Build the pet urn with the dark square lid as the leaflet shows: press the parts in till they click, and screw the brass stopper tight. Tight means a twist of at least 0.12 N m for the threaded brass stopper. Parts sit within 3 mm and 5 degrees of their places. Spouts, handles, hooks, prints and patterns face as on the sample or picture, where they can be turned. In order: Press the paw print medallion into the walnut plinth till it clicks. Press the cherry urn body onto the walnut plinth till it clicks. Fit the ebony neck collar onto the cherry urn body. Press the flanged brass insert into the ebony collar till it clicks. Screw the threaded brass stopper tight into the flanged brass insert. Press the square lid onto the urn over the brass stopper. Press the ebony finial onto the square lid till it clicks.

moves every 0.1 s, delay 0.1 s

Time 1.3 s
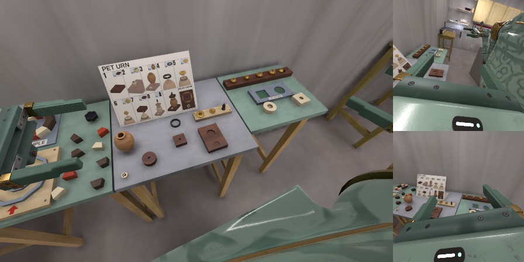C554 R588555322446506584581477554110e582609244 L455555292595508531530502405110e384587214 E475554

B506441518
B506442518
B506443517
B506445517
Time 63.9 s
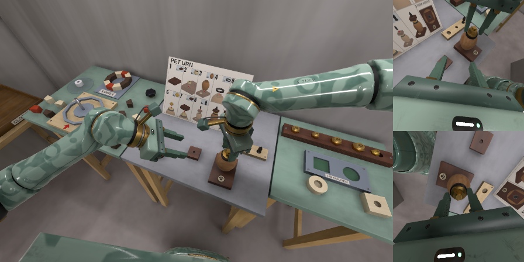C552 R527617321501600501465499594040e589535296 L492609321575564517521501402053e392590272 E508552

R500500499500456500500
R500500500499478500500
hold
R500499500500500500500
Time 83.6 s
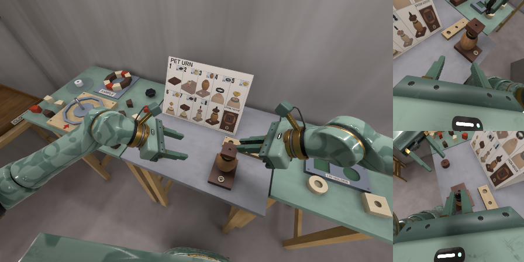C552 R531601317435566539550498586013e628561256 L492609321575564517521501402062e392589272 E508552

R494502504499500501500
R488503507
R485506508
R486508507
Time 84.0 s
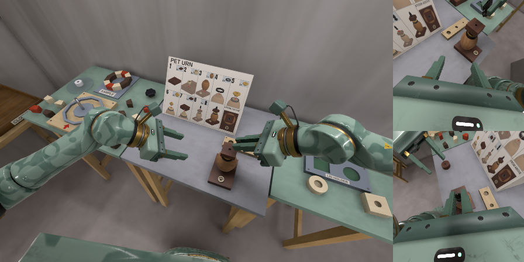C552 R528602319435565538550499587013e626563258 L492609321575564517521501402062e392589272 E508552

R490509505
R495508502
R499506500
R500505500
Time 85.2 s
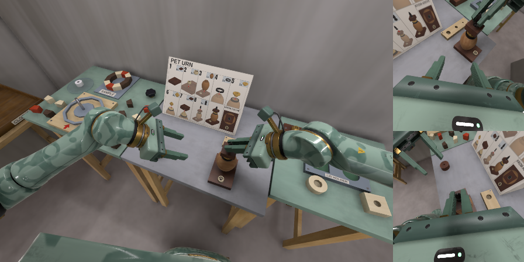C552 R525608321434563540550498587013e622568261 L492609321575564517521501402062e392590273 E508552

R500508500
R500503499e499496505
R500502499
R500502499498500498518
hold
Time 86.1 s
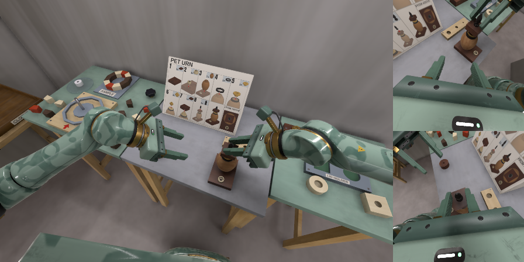C552 R525609320435566538550499587031e622567262 L492609321575564517521501402062e392589272 E508552

R510490494
R519484489
R527478484
R531476482
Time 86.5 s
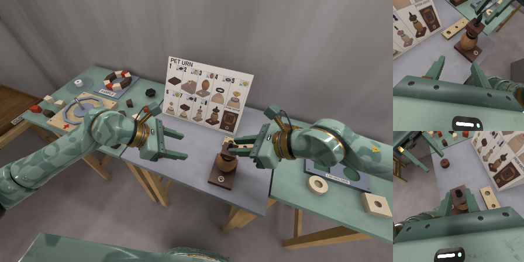C552 R529605318435566538550499586031e626563258 L492609321575564517521501402062e392589272 E508552

R531478481
R524483485
R516488491
R508495496
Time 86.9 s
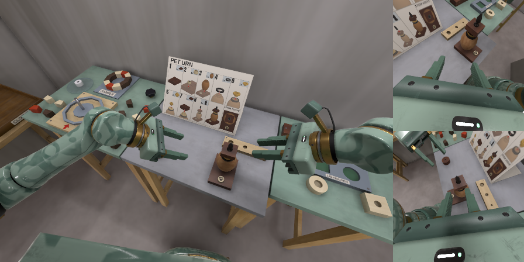C552 R541596311435566539550499586031e634554245 L492609321575564517521501402062e392589272 E508552

hold
hold
hold
hold
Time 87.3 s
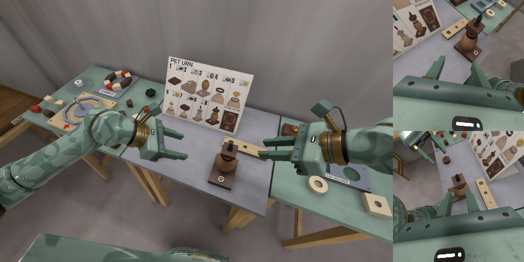C552 R544594310435566538550499586031e635553243 L492609321575564517521501402062e392589272 E508552

hold
hold
hold
hold
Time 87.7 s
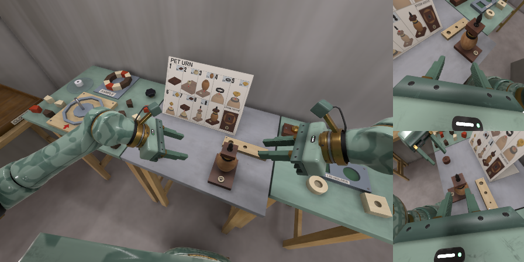C552 R544594310435566538550499586031e635553243 L492609321575564517521501402062e392589272 E508552

hold
hold
hold
hold
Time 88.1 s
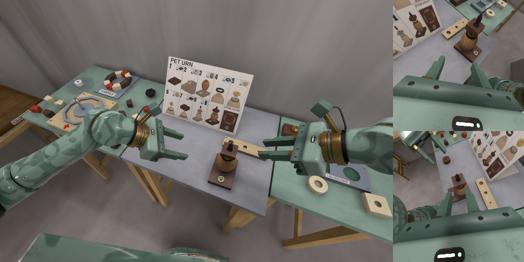C552 R544594310435566538550499586031e635553243 L492609321575564517521501402062e392589272 E508552

done
